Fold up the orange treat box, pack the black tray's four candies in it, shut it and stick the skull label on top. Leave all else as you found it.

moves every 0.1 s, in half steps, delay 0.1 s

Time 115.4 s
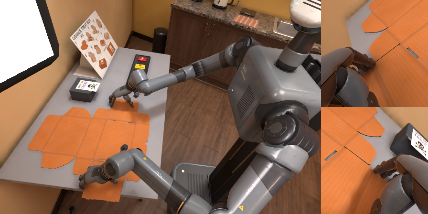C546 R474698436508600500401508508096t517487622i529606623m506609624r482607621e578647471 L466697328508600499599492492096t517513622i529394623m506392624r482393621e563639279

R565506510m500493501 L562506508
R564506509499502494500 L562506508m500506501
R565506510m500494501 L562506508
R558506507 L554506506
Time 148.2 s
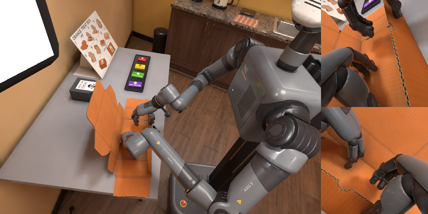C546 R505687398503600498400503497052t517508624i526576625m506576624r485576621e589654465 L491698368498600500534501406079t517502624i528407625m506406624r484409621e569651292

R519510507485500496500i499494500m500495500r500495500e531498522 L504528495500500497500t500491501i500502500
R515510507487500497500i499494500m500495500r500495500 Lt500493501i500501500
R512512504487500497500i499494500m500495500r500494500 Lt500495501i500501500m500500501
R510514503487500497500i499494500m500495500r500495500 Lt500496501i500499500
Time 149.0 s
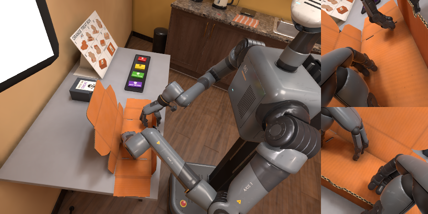C546 R512692400506597477400505496038t517509624i525562625m506564625r486563621e601654471 L491698368498600500534501406079t517502624i528407625m506406624r484409621e569652292

R500510503487500497500i499494500m500495500r501494500 Lt500492501i500501500
R500510503488500499500i499493500m500495500r501494500 Lt500494501m500500501
R500508503i499493500m500495500r501494500 Lt500495501i500500499
R500508500m500495500r501494500
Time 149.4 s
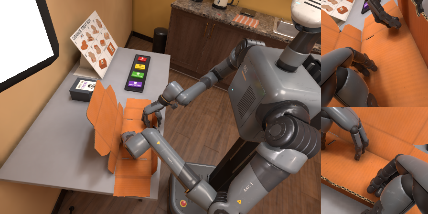C546 R513693400506595469400505496031t517509624i524555626m506558625r487556621e605654472 L491698368498600500534501406079t517502624i528407625m506406624r484409621e569652292

R501508498m500495500 Lt500496500i500499500
R498508499i500498499m500495500 Lt500497500m500499500
R493506499t500512499i500497498m500499499 Lt500498500
R486504499t501525497i499489496m500497498r500496499 Li500499500
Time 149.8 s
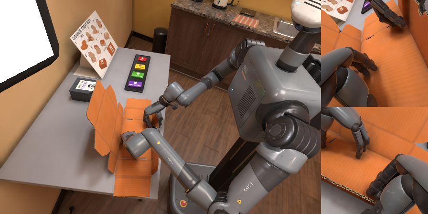C546 R514694400506595469400505496025t517510624i524550624m506553625r487552621e605654472 L491698368498600500534501406080t517503623i528406625m506406624r484409621e569652292

R483504499t502537492i499483492m500494496
R484504501t503537488i498480490m500491495 Lt500499501
Ri499486492
Rt503529489i499484491m500492498 Lt500498500i500501500r500495500
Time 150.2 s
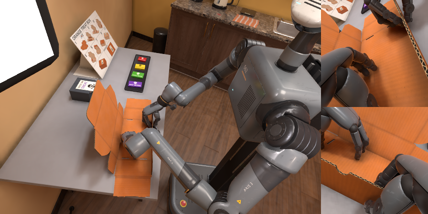C546 R512694400506595469400505496000t517530621i523543622m506545620r487548620e604654472 L491698368498600500534500406080t517502624i528406625m506406624r484409621e569652292

Ri499482490 Lt500497500m500500501
Rt503529489m500494499 Lt500493501i500503501m500501501
Rt503530488m500494498 L504524495t500488501i500505501m500503501r500505500
L504512495t501476501i499512501m500506501
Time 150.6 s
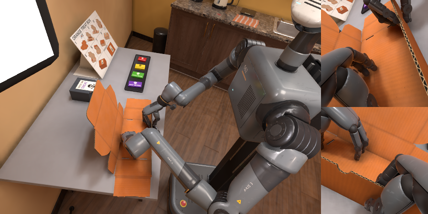C546 R512694400506595469400505496000t517530622i523543622m506543621r487548620e604654472 L491698368498600500535501406080t516502624i528406625m506406624r483406621e569652292

L505496494502500497500t502462498i499520500m500511500
L504474488506492495500t503460495i498521499m500512499r500502500
L502456481512484494500t503468491i499519497m500514498r500504500e524504488
R503504500501500506500 L506462466516472492500t499521500i501492499m500500501
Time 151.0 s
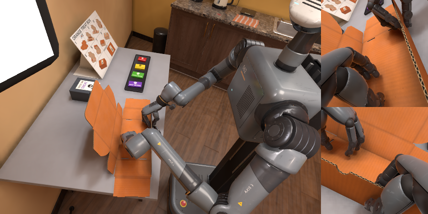C546 R511694400506595469400505496000t517530622i523543622m506543622r487548620e603654472 L492691365502600506543505410016t519459619i526431624m506421623r484412621e572652290

R506504499501500508500 L507480465515470491500m500496501
Rt504530488m500493496 L503494480t498530504
hold
hold
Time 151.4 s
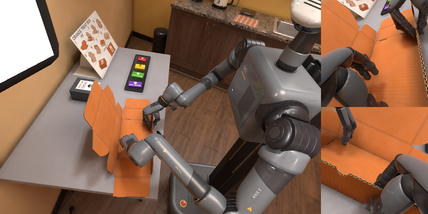C546 R511694400503595470400501496000t517530622i523543622m506543622r487548620e605654472 L493690361504599511552508415058t517490623i527416624m506415625r484414621e577653288

R499502502 L499500502500500500500
L500500500
hold
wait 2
R500502500499500502500 L502498494502496497500
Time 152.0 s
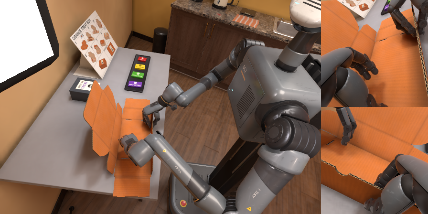C546 R511694400503595470400502496000t517530622i523543622m506543622r487548620e605654472 L493690361504599512552508415059t517491623i527416624m506415625r484414621e577653288

R500502500499500504500 L507496485505490494500
R503502500498500509500 L507494468512476491500
R506504499499500512500m500492495 L509494452518462486500
R506508499500500510500 L510494445519456485500
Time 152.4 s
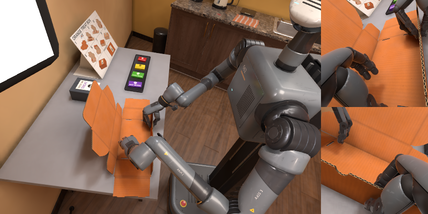C546 R512694400498595469400497496000t517530622i523543622m506543622r487548620e609654471 L494689357508598519564510423059t517491623i527416624m506415625r484414621e585654286

R504512498499500507500 L510494445521456483500
R503516500 L509496446521456483500
R500520500 L509496446521456483500
R500522500 L507496445522456484500
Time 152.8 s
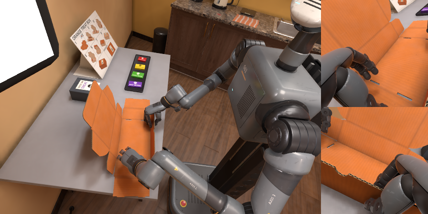C546 R512694400493595469400492496000t517529622i523542622m506543621r487548620e611654471 L497687345510592537587510451059t517491623i527416624m506415625r484414621e598656285

R500524500t504531487i499485491m500495498 L509496446521456486500
L516500449523460487500
L527504455526468490500
L547512465531480496500
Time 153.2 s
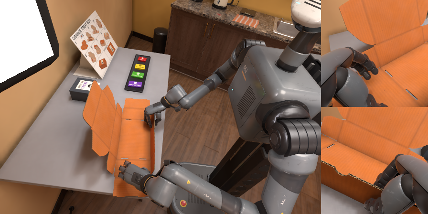C546 R512694400493595469400491496000t517530622i523543622m506543621r487548620e611654471 L501686334505583556598506482059t517491623i527416624m506415625r484414621e612656288

L560518475532490504500e587488519
L553518483527498508500
L536512493519502507500
L517508498510502503500
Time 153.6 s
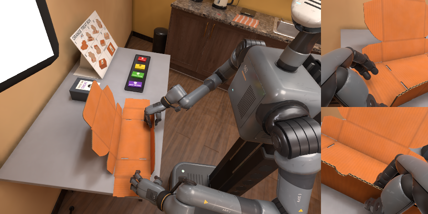C546 R512694400493595469400491496000t517530622i523543622m506543622r487548620e611654471 L512688330498569572599512491059t517491623i527416624m506415625r484414621e627654291

L503504500
hold
hold
hold
hold
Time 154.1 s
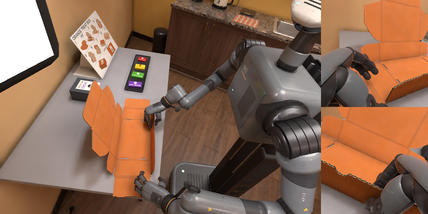C546 R512694400493595469400492496000t517530622i523543622m506543622r487548620e611654471 L514688329498567574599513491059t517491623i527416624m506415625r484414621e628653291

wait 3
L488506509
L481510521501498498500
L479514544
L476518560
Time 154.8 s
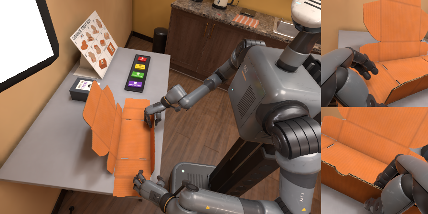C546 R512694400493595469400492496000t517530622i523543622m506543622r487548620e611654471 L512690333497567575599513492059t517491623i527416624m506415625r484414621e625655293

L461516551
L446510531
L436506521
L433504521
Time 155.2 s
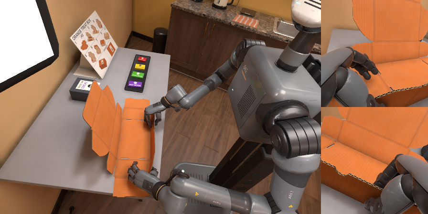C546 R512694400493595469400491496000t517530622i523543622m506543622r487548620e611654471 L503692343498567575599513491061t517493623i527416624m506415625r484414621e615659296

L437502532
L449502546t500498501
L466500557t500497501
L482498562500498500500e484514543
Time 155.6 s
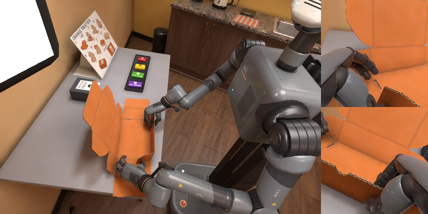C546 R512694400493595469400492496000t517530622i523543622m506543622r487548620e611654471 L492692351498567574599513491061t516493623i527416624m506415625r484414621e604662301

L496498555501496498500t501497500e499510540
L503498538502496497500e505502514
L503498490506492492500e508494476
L500500442509488485500
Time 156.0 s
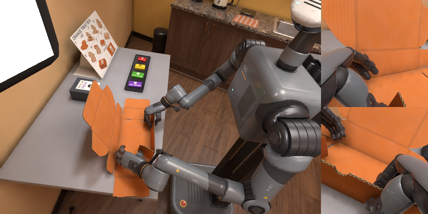C546 R512694400493595468400492496000t517530622i523543622m506543622r487548620e611655471 L492691361498566575599511493058t516490624i527416624m506415625r484414621e605663303

L492498418513486477500t501501500
L488496415516486469500
L481494417518484463500t500501500
L474492422519484459500
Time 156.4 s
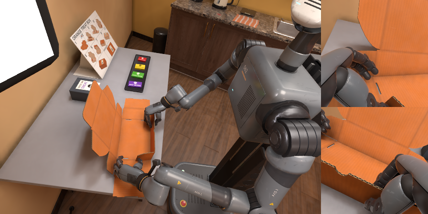C546 R512694400493595469400492496000t517530622i523543622m506543622r487548620e611655471 L490690344501558582599491505058t517490624i527416624m506415625r484414621e603661297

L467492429520486457500t499501500
L457494434519488459500
L436496455513492467500t500501500
L413496476508498473500
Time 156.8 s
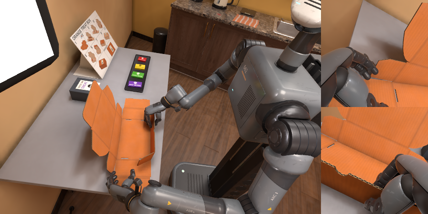C546 R512694400493595469400492496000t517530622i523543622m506543622r487548620e611655471 L483687329508544590591460511059t517491624i527416624m506415625r484414621e590658292

L399498487506500476500
L398502497506500479500
L421502520504502485500
L446500544503500490500
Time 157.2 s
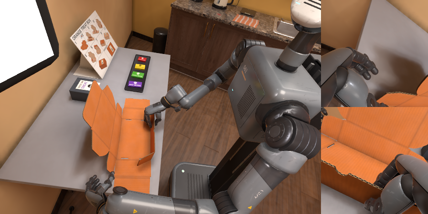C546 R512694400493595469400492496000t517530622i523543622m506543622r487548620e611655471 L463686327515536592583445508059t517491624i527416624m506415625r484414621e564650294

L472502569
L491502577
L512504560
L532504530
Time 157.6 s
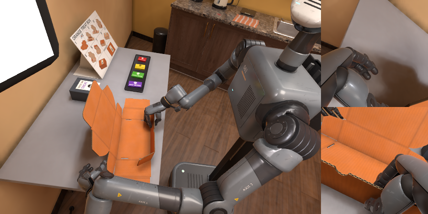C546 R512694400493595469400492496000t517530622i523543622m506543622r487548620e611655471 L459685342517535592581442507059t517491624i527416624m506415625r484414621e563652299

L549504505
L561502486500500500500
L566502480499498502500
L566504483499496504500
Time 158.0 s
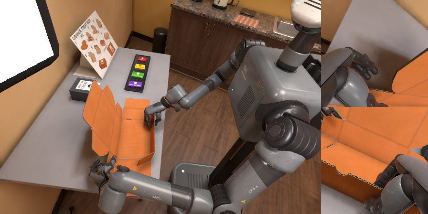C546 R512694400493595469400492496000t517530622i523543622m506543622r487548620e611655471 L471686342515536592582443509059t517491624i527416624m506415625r484414621e577657296

L563508493497492513500
L564510502494492521500
L560510504487496530500r500501499
L553512503481502538500
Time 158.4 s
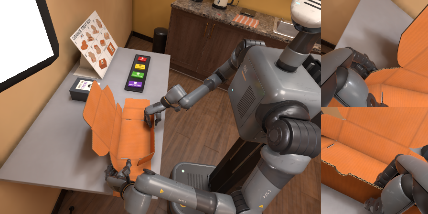C546 R512694400493595469400492496000t517530622i523543622m506543622r487548620e611655471 L485687341505541591588454516060t517491624i527415624m506414625r484414621e598661296

L537514508479510540500m500501500
L523514516476518537500
L512514527473522532500i500501501
L505514536469522527500t498506500i500501501
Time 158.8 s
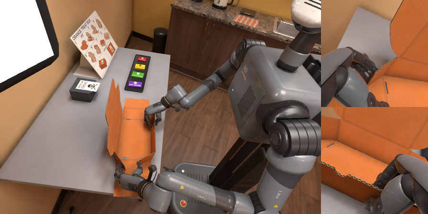C546 R512694400493595469400492496000t517530622i523542622m506544622r487548620e611654471 L493689342498557582598485513056t518487624i527414624m506415625r484415620e608660296

R498522499500500497500 L499514550462516516500
L497514563457510507500t497510500i500501500r500500501
L496512560462506501500t497513500i500501500
L496508548473502499500t496516500
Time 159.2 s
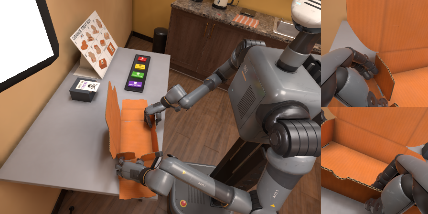C546 R512694400494595469400492495000t516529622i523542621m506544622r487548620e611654471 L493691351498578563600499504050t518482623i527416625m506415625r484415621e605662300

L498508526483500499500t497517499
Lt497518499i500499500
Rr500496498 Lt497518499i500498500
Lt497516499
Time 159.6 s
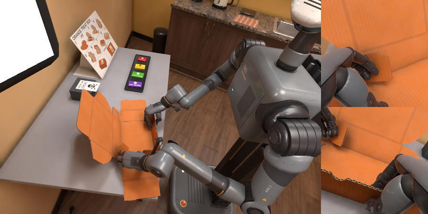C546 R512694400494595469400492495000t516529622i523542621m506545622r487549621e611654471 L493691356497584554600500504057t517489624i527417625m506416625r484415621e603663303

Lt498514498
L503508502500498497500t498519497i501493499m500494500r500495500
L511510506492490497500t499524496i501487499m500488500r499491500
L519510512488484496500t499524496i501487499m500487500
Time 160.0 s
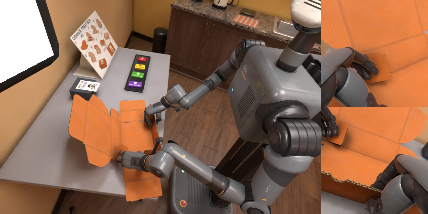C546 R512694400494595469400492495000t516529622i523541621m506544622r487548621e611654471 L493691355497584554600500506066t516496623i527413625m506414625r484412621e605663305

L518508522485482496500t499520496i501494500m500489500e516504528
L514508528485486496500t499518495i500501500m500493499r500495499e501502511
L502508530488492496500t499511497e484500495
L492506529492498497500t501485504i500506501m500503500r500499500e473500489
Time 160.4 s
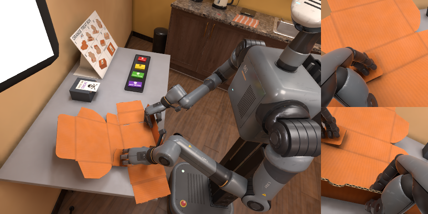C546 R512694400494595469400492495000t515528622i523540620m506545622r487550621e610654471 L497692360492590543598500517096t515516620i528405624m506401624r483405621e606664308

L490504525497500498500t502471506i499510502m500508501e478500496
L492504517497500498500t502463504i499514501m500510501
L495502509
L498502503500500500500t501488499i500503500m500504500
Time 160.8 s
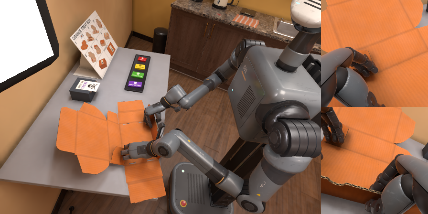C546 R512694399494595469400492495000t515528622i523540621m506545622r487549621e610654471 L496692364493591540598499518051t517482625i527418626m506410625r483405621e602664308

Lt500519499i501487499m500495500
hold
Lt500513499i500499499m500504500r501510500
L499500492t500500499i500504500m500506500r501508500
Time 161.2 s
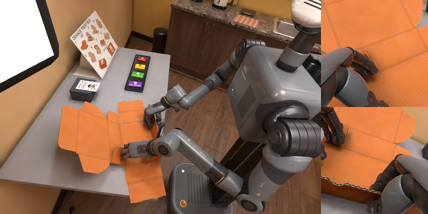C546 R512694399494595469400492495000t515528622i523540621m506545622r487549621e610654471 L496692364493591540598500518073t517497625i528408625m506406625r483405621e603664308

L503498477503500500500i499506499
L511492456506498499500
L517484435510496500500
L523474422518492496500i500499500
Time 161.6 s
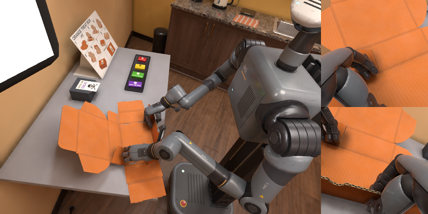C546 R512694399494595468400492495000t515528622i523540621m506545622r487549621e610654471 L499690355492589544598499519064t517494624i527415624m506413625r484413621e608663303

L525464416526484492500
L527462422529480485500i500499501
L530466435530480478500
L534474453527482468500
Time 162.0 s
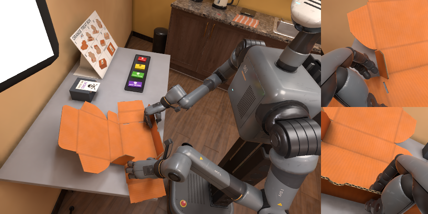C546 R512694399494595469400492495000t515528622i523540621m506545622r487549621e610654471 L504682340493580559594486530064t517494624i527414625m506413625r484413621e618659297

L540480465525484458500
L541484473521486456500
L538486477519488456500
L529490482514490465500
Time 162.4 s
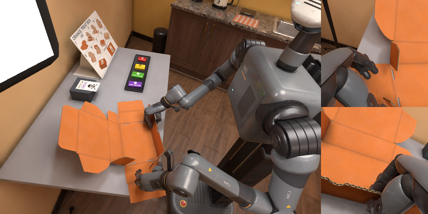C546 R512694399494595469400492495000t515528622i523540621m506545622r487549621e610654471 L514677333507568573581454536064t517494624i527414625m506413625r484413621e618658295

L520494487510494475500
L509498495505498486500
hold
L497502500500500497500
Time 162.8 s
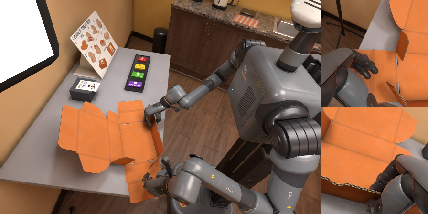C546 R512694399494595469400492495000t515528622i523540621m506545622r487549621e610654471 L519675330513561578572440535064t517494624i527414625m506413625r484413621e617659295

hold
Lt500502500i500497500m500498500r500498500
L489506504497502508500t500507500i501492500m500492500r499492500
L481510508494502518500t500508500i501491500m500492500r499492500
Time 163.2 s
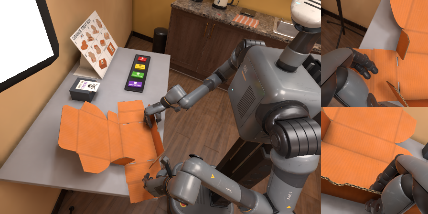C546 R512694399494595469400492495000t515528622i523540621m506545622r487549621e610654471 L519675330513562578572440535066t517495624i527412625m506412625r484412621e617659295

L473518512490504530500
L465526519484506541500
L461530521482506547500
L460530522482506549500
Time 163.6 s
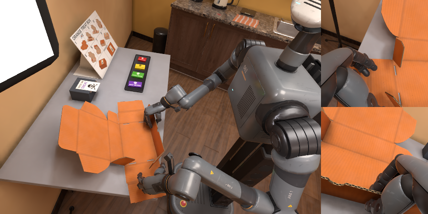C546 R512694399494595469400492495000t515528622i523540621m506545622r487549621e610654471 L512680333499570571586464537081t517502624i528404625m506405625r483405621e623658298

L468534528481512541500
L475542539480518533500
L479540544481518521500
L485530546481514511500
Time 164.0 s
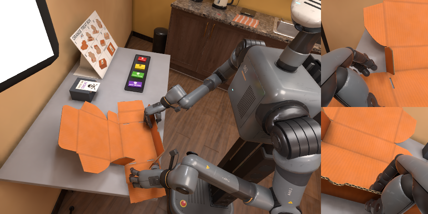C546 R512694399494595469400492495000t515528622i523540621m506545622r487549621e610654471 L506688340486578562595494529081t517502624i528404625m506405625r483405621e624659301

L486518547483508502500
L489510547484502498500
L489508547485498496500t500501500i500499500
L488506549485498496500t500497500i500501500m500501500e470512520
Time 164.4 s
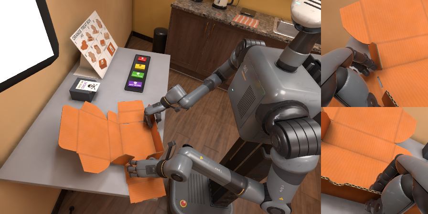C546 R512694399494595469400492495000t515528622i523540621m506545622r487549621e610654471 L504692350487585552597500525081t517502624i528404625m506405625r483405621e620662308

L487504546486500495500t500492501i500504501m500502500e462508496
L488504539490500497500t501487501i500507501m500504500e467506500
L489504537492500497500m500503500e470506502
L490504535494500498500t501497500i500502500m500501500e466504494
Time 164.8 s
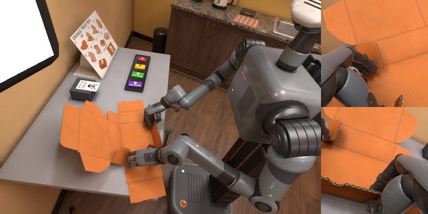C546 R512694399494595469400492495000t515528622i523540621m506545622r487549621e610654471 L502692359489589543597500525068t516493625i528409626m506408625r483405621e612663308

L489502527494500498500t500504500i500499499m500498500e471502492
L490502520t500507500i500497499
L493502512498500499500t500507499i500496499
Lm500499500
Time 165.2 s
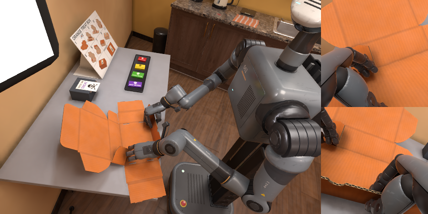C546 R512694399494595469400492495000t515528622i523540621m506545622r487549621e611654471 L501692364490591540597500525070t516495625i528409625m506407625r483405621e608664308

Lt500504499m500499500
Li500498500
Lt500503500
L498502496t501495500i500502500m500505500r501508500
